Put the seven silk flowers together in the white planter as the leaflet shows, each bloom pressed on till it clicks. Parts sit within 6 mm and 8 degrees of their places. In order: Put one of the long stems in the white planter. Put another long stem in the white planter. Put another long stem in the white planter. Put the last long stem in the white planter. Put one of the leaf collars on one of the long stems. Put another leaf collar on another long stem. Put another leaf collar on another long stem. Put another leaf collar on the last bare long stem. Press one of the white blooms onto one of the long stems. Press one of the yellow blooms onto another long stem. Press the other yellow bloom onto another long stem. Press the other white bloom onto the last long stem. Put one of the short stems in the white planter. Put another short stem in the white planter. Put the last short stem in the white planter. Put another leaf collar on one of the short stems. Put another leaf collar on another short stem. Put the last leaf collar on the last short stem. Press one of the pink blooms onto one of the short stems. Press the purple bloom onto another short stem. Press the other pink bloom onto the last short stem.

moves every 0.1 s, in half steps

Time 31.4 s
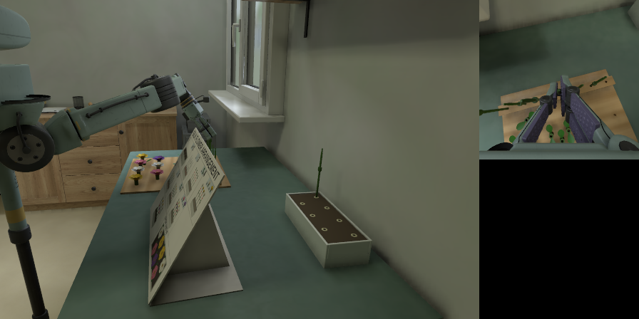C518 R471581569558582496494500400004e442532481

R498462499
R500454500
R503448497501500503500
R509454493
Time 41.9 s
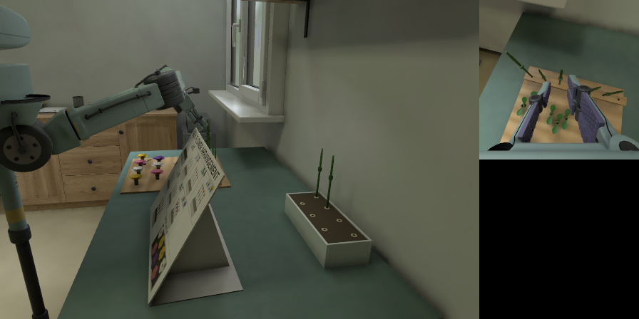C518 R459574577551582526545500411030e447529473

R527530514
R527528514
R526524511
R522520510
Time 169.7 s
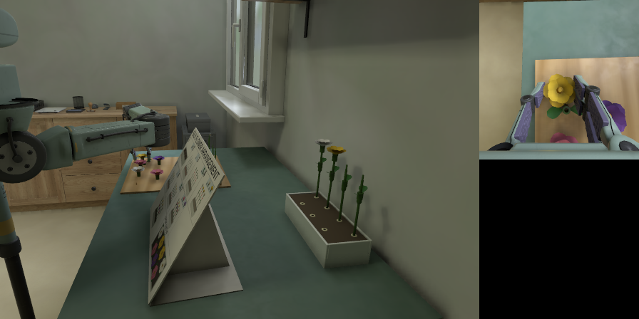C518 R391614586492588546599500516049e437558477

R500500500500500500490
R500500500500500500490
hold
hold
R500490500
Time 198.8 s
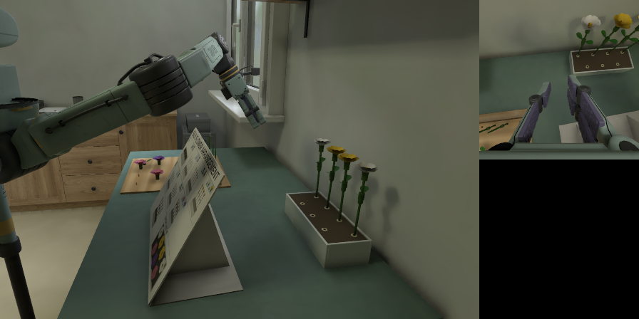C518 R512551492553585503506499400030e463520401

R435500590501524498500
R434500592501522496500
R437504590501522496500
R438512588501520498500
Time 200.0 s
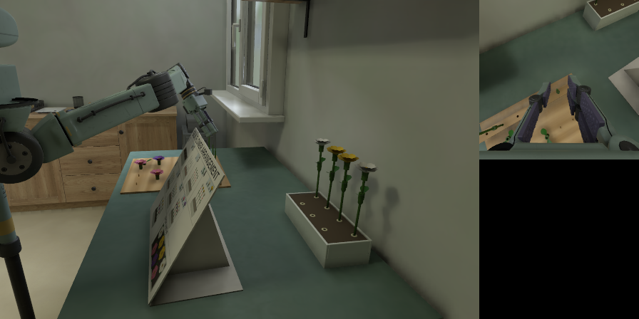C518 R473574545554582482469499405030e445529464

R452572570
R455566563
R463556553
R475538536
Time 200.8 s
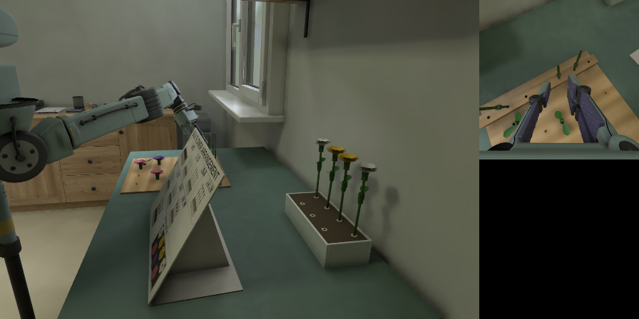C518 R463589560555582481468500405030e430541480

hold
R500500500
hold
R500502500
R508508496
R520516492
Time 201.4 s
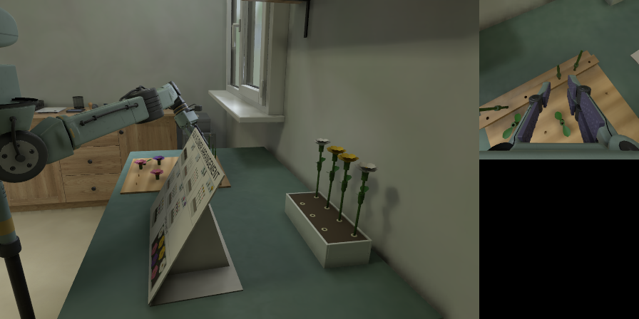C518 R463590559555582482468500405030e431541480

R529526489
R534530487
R532528488
R529524489
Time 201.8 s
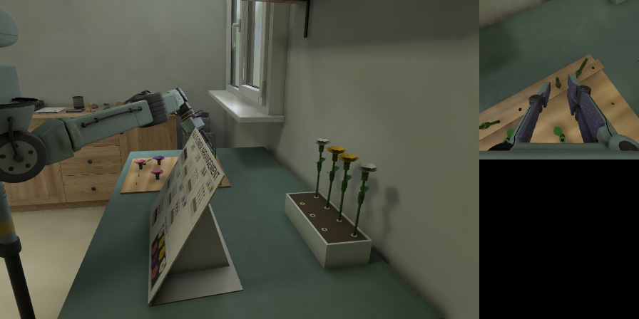C518 R471597557555582482468500405030e435543478

R524522491
R521516495
R511508498
hold
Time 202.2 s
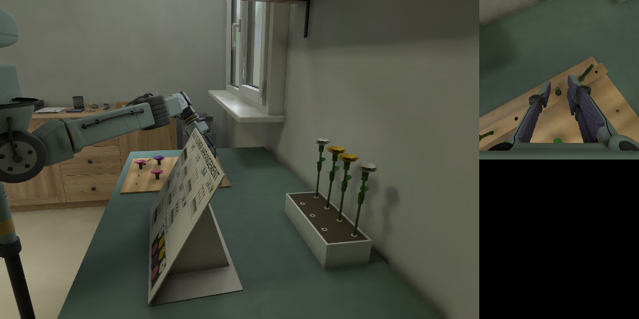C518 R474600556554582482468500405030e436545477

hold
R500500500502500501470
hold
R500500500500500500500
hold
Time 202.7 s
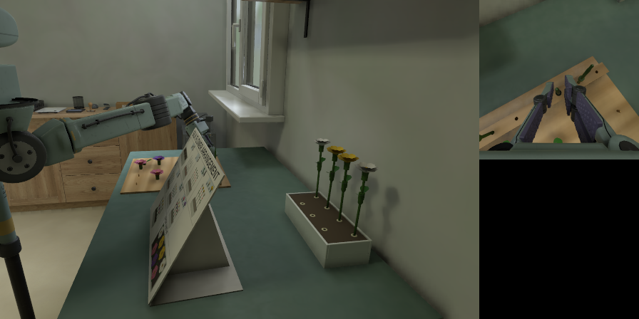C518 R474600556554582482468500405015e437545476

hold
hold
R500500500
hold
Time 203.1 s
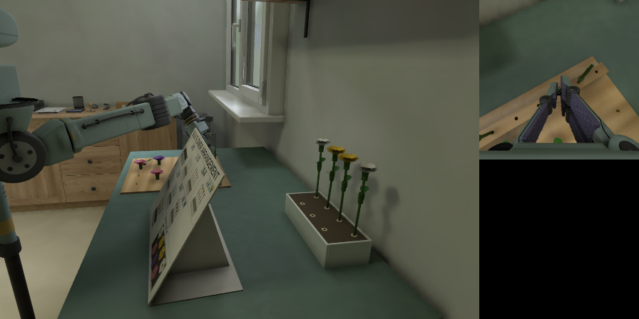C518 R474600556554582482468500405005e437545476

hold
hold
R500488500
R500474500
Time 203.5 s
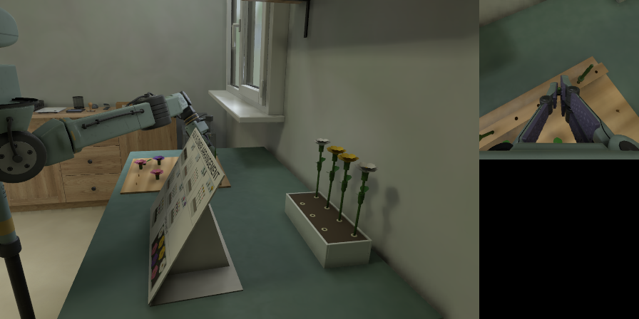C518 R474599556554582482468500405004e437545476

R500462500
R500454500
R501448498
R506442496
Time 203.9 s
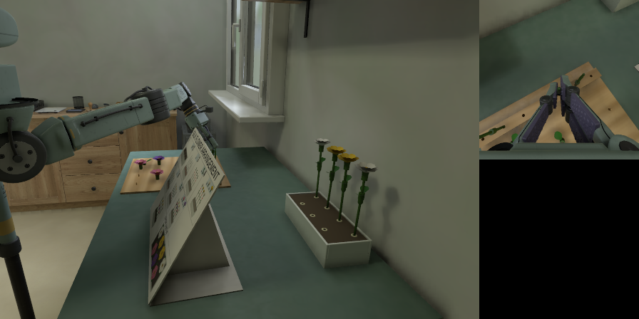C518 R474589555554582482468500405004e436540476

R519434488500498500500
R533430480500494500500
R550448465500492500500
R563472454500492500500
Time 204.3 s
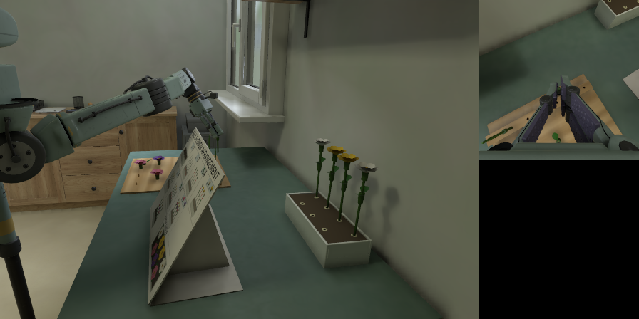C518 R481576551555582484472500404004e440533471

R575488443500488500500
R582498435499484502500
R585500432499482502500
R585500432499482502500
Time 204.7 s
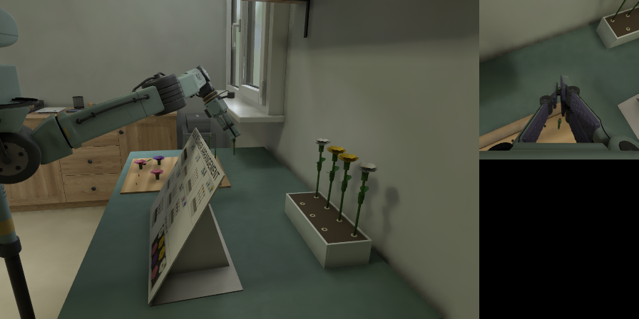C518 R499574538556582490483500401004e452530454

R587500433499480502500
R585500432502478501500
R579502426502478501500e539506406
R566504419500480500500
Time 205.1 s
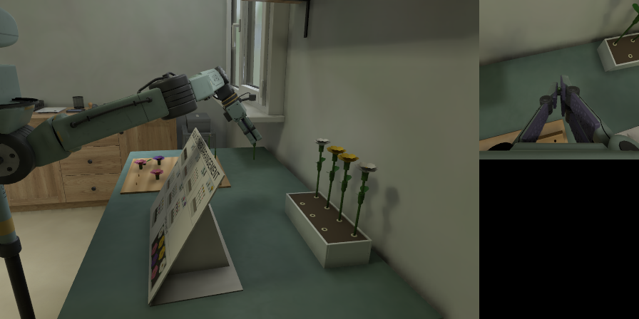C518 R517574523556583500499500400004e462529435

R553508408500482500500
R541510400499482502500
R536512396499484502500
R536516396499486502500
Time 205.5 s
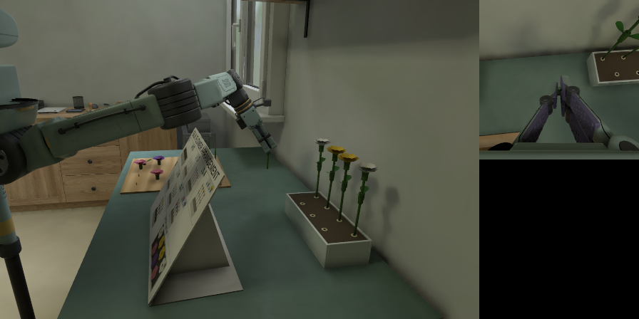C518 R527576502556583507512500401004e467530411

R535516398499490502500
R535514398499494502500
R530512407500496500500
R524512424
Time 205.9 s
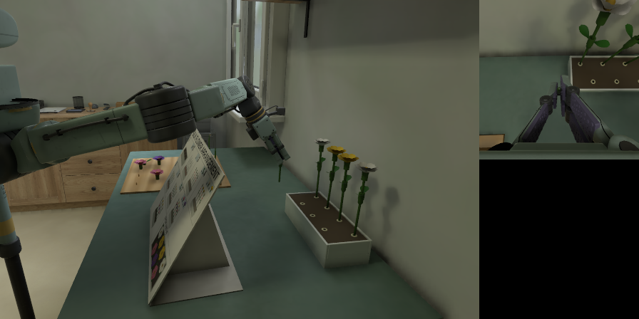C518 R534579483555583510517500402004e466532391

R518508447
R513504469
R505502485
hold
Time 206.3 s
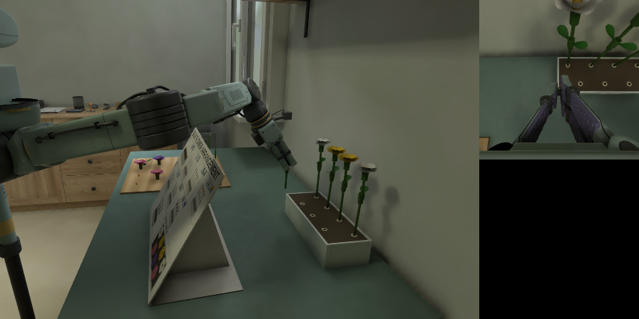C518 R538581472555583510518500402004e465533385

R501500498
hold
hold
hold
Re497488501
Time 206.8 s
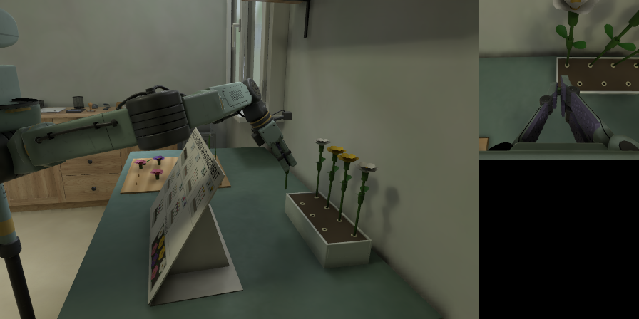C518 R538581472555583510518500402004e465533384

Re492466506
Re487450508
Re483446511
Re483448513
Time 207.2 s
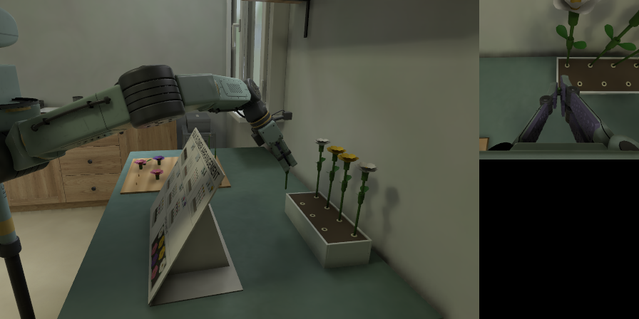C518 R538581472555583510518500402004e462523386

hold
hold
hold
R507500492
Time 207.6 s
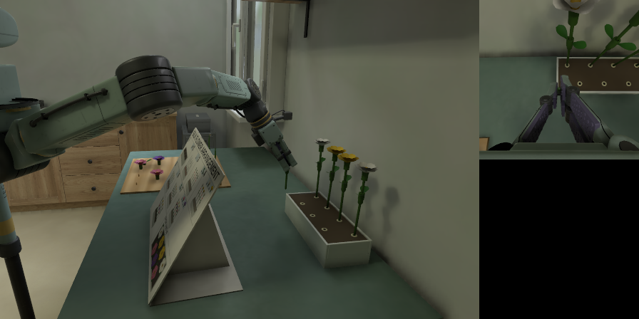C518 R538581472555583510518500402004e461520387

R515502480e503514486
R528506461e509538474
R539510448e511554463
R539510450e505542468
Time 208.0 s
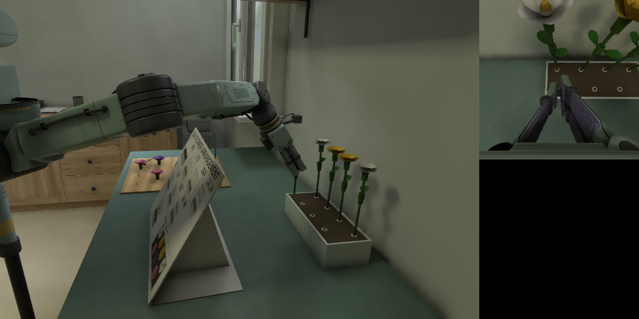C518 R544582463555583510518500402004e462527382

R532508456e501522479
R520508473499500497500
R509512486
R504516495
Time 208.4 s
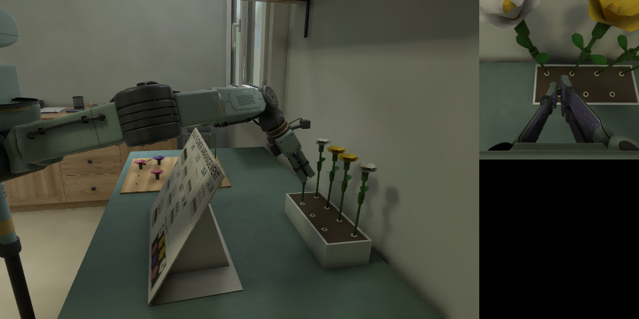C518 R548584458555583510518500402004e462530378

R503518499
R500520500
R500522500
R500526500
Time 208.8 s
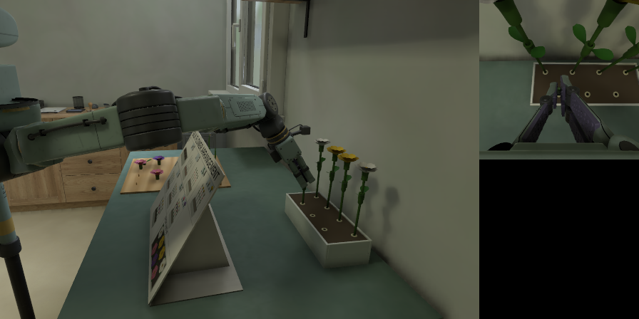C518 R548589458556583510518500402004e463532378

R500528500
R499526502
R499520502
R500514500
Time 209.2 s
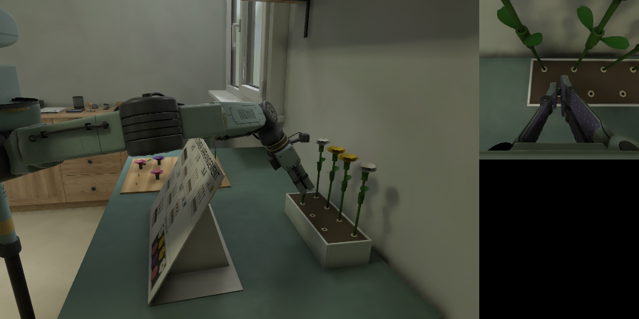C518 R548594458556583510518500402004e463535378

hold
hold
R500502500499500502524
hold
hold
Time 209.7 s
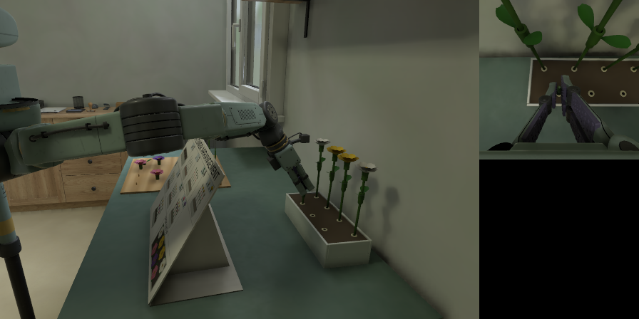C518 R548594458555583510518499402010e463535378

hold
hold
hold
R494496498
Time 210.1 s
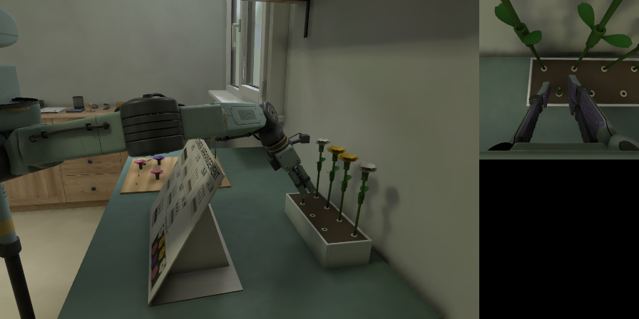C518 R548594458555583510518499402030e463535378

R486488497
R476478496
R466472495
R458466494
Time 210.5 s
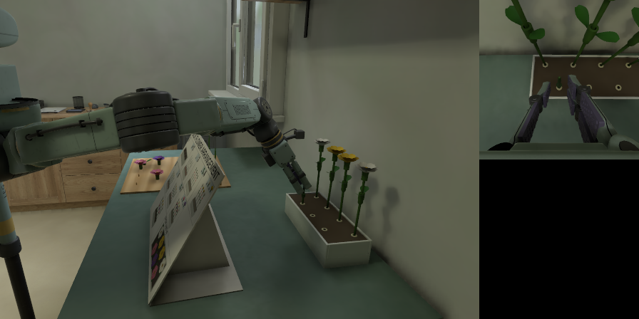C518 R543590457555583510518500402030e461532375

R451460500
R448466516500502500500
R444476544500504500500
R443486567500506500500e517504538
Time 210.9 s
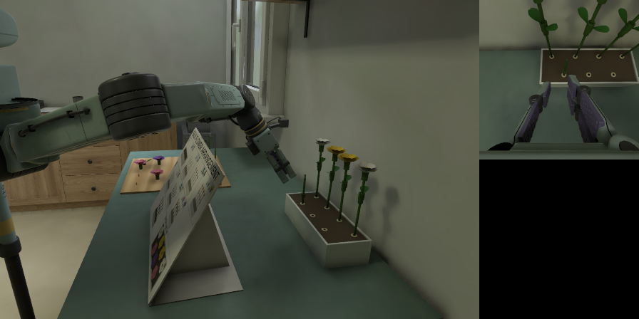C518 R532583461556582509517500401030e459526374

R440490583499510502500e525512555
R436490588500514500500e523496574
R433486589500514500500e515478584
R434488587500516500500e506468591
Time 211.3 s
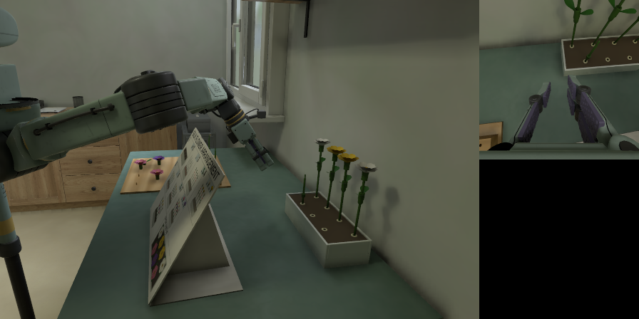C518 R518580479556583504508500400030e463525389

R433490589500520500500e503472601
R434490587500520500500
R433490589500520500500
R434494587500520500500
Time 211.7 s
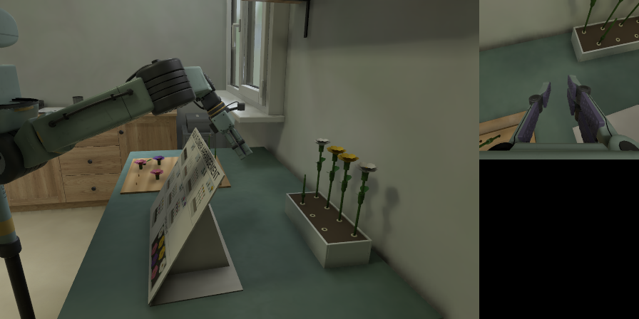C518 R503578498556583496493500400030e463521411

R431496590500520500500
R431496590500520500500
R431498588501518498500
R433500589501516498500
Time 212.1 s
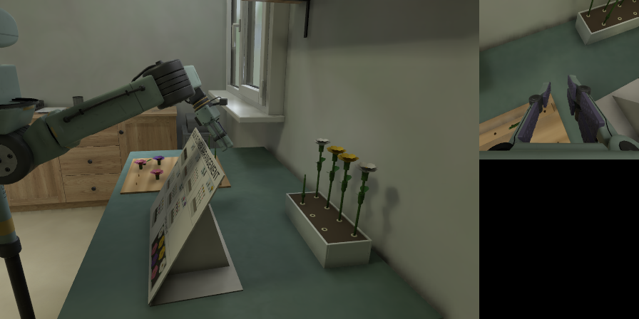C518 R488578517555582487478500402030e459522435

R431500590500514500500
R434504585500512500500
R434514585501508498500
R445532574501504498500
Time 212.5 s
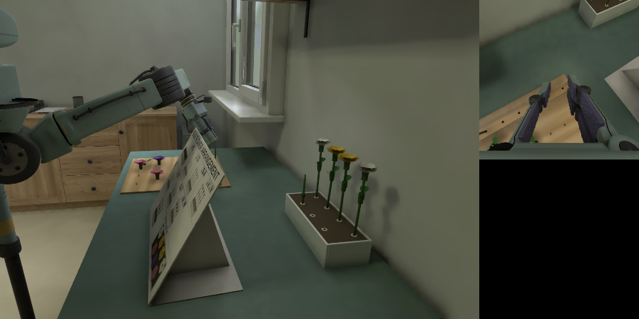C518 R473579536554582482469500405030e449526457

R455548563
R470550543
R484534522
R492520510
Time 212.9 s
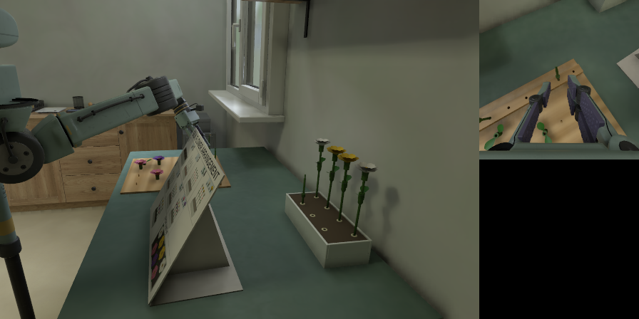C518 R466588546554582482468500405030e443532467

R497510503
R499504502
hold
R500500500
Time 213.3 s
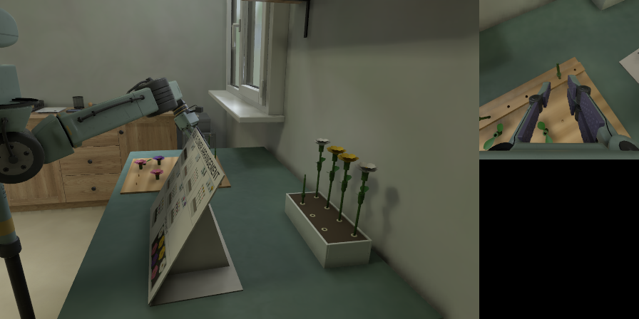C518 R466589546554582482469500405030e443533468

hold
hold
R508508496
R520516492
R530526487
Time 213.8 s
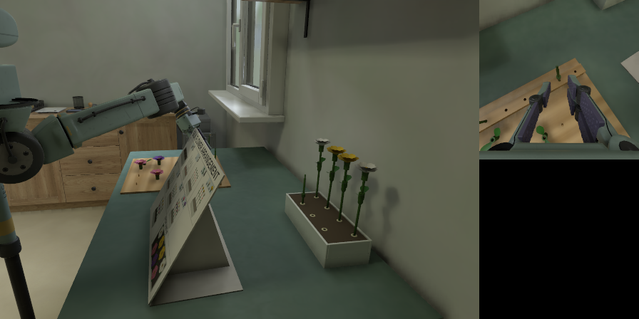C518 R468592545554582482469500405030e444534467

R537530485
R534528487
R529526489
R525522490
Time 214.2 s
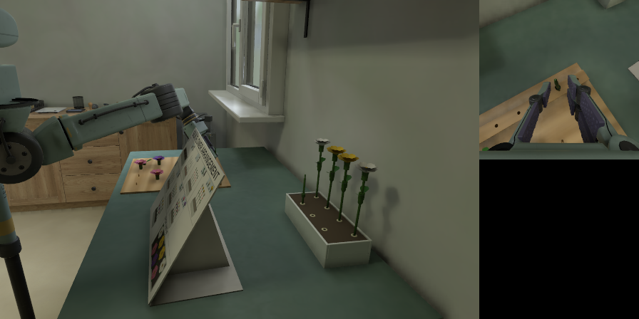C518 R475598543554582482468500405030e447537464

R522516493
R511508498
hold
hold
R500500500500500500470
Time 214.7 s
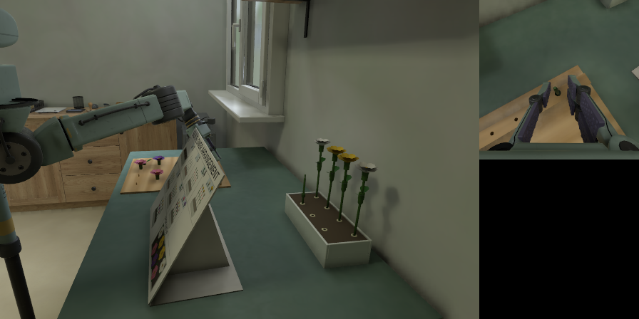C518 R478599542554582482469500405030e448538463

hold
hold
hold
hold
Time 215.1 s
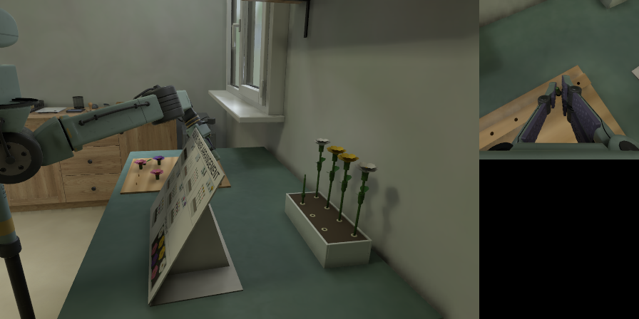C518 R478599542554582482469500405006e448538463

hold
R500500500
hold
hold
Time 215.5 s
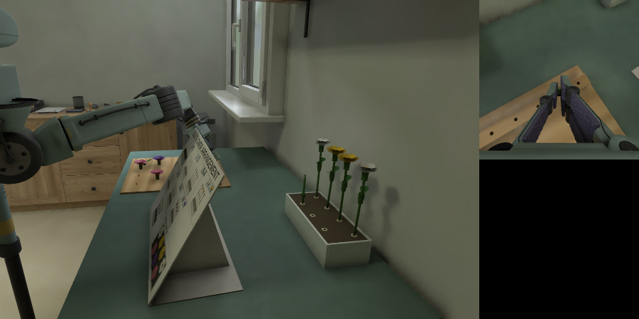C518 R477600542554582482469500405004e448538463

hold
hold
hold
R500490500
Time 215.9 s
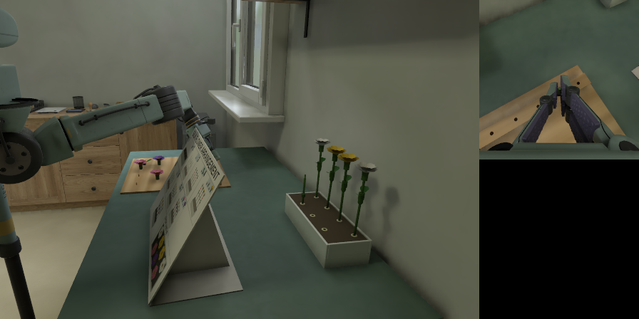C518 R477599542554582482469500405004e448538463

R500476500
R500464500
R500458500
R503454499
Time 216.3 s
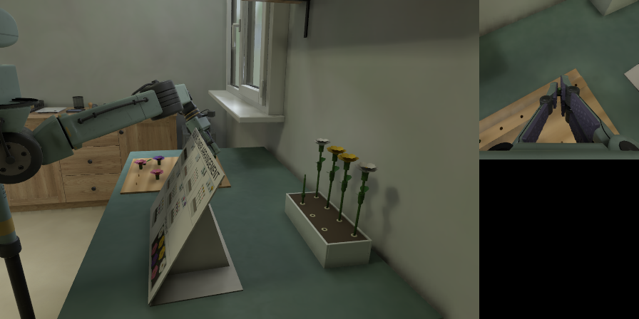C518 R477591542554582482469500405004e448534463

R505454493
R514464479
R523478464500498500500
R539488444500494500500
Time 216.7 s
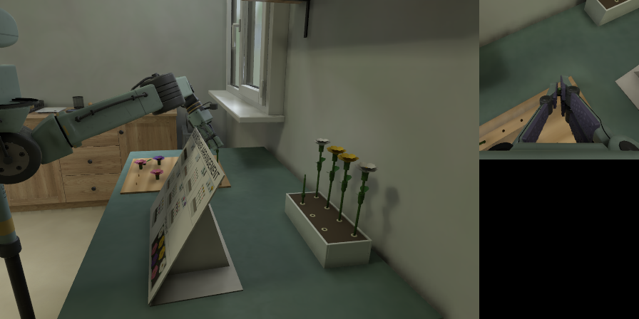C518 R481584536555582483470501405004e450530458

R552494425498492499500
R557496416497488501500
R557496414499484502500
R555496413500482500500
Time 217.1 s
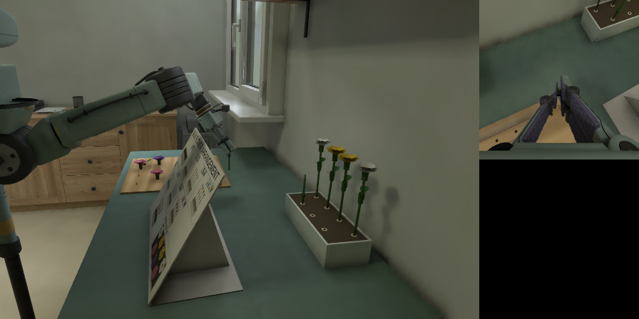C518 R492584521556582488478500402004e459525438

R555498413500482500500e534502391
R558498412500480500500e530516388
R561498411500478500500e520512386
R557496416498478499500e508502393
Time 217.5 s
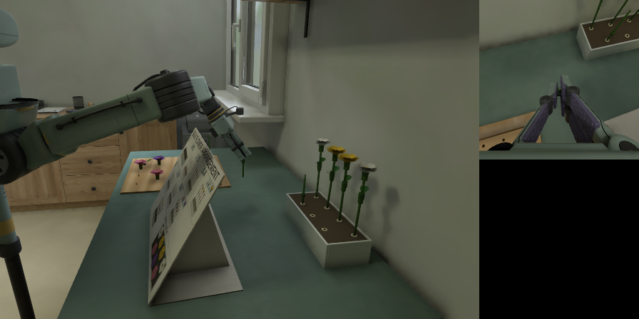C518 R506583500558581498496500400004e465526414

R557494414498478499500
R557496414500480500500
R559496410500482500500
R557496414500484500500
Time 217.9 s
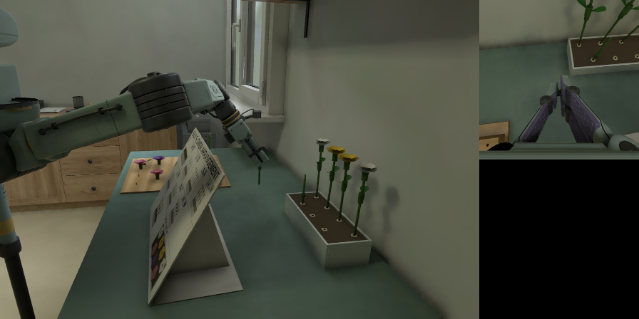C518 R519582481558581506510500401004e464526391

R557496414500486500500
R557496414500490500500
R555496415500494500500
R549498426500496500500
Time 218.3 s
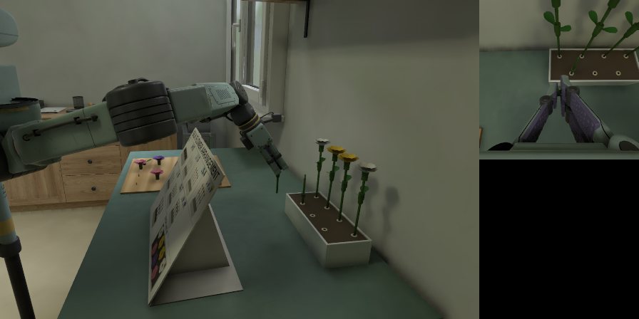C518 R530581465557581510517500401004e460529375

R541498436
R528498455
R517498474
R509498486
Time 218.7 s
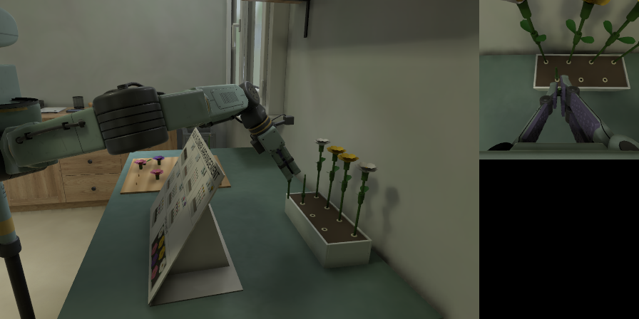C518 R537581454557581510518500402004e458530369

hold
hold
R500500500
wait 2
Re497486503
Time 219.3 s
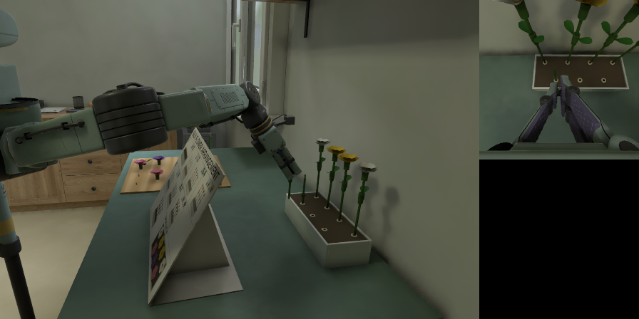C518 R537581454557581510518500402004e458530369

Re489462507
Re485448512
Re484444516
Re483444519
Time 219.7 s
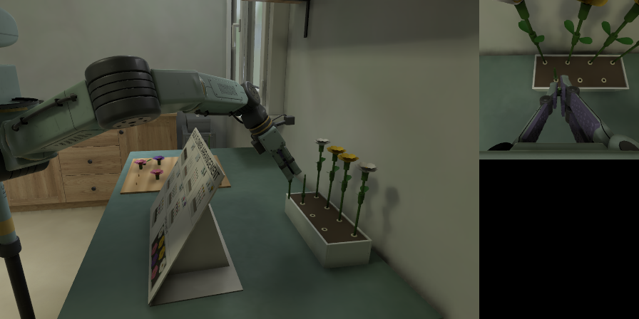C518 R537581454557581510518500402004e455520371

Re487462514
hold
hold
hold
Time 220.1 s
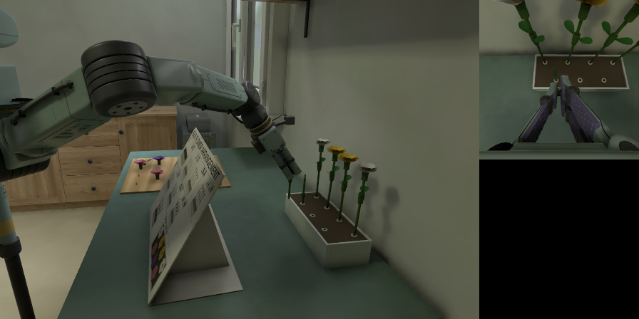C518 R537581454557581510518500402004e454516373

R509502493
R519502481e506522487
R536506464e514550477
R549508451497500501500e516562474
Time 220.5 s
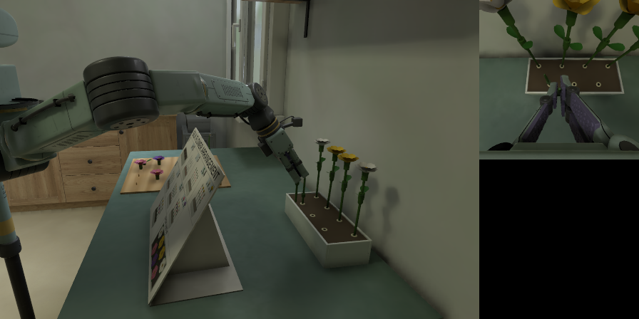C518 R543581448557582510518500402004e455521370

R551510450e512548483
R544508458498500499500e507526492
R529510472
R517512482
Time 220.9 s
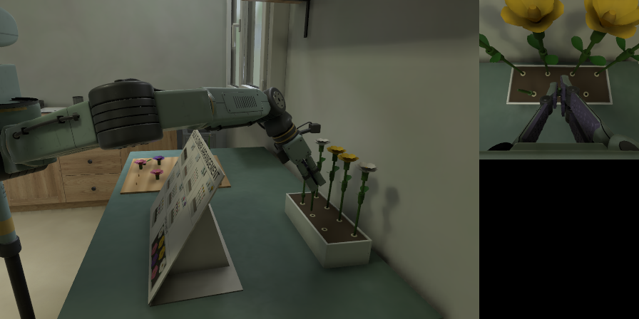C518 R551584441556582509518499402004e457528367

R507516492
R503516499
R500518500
R500522500
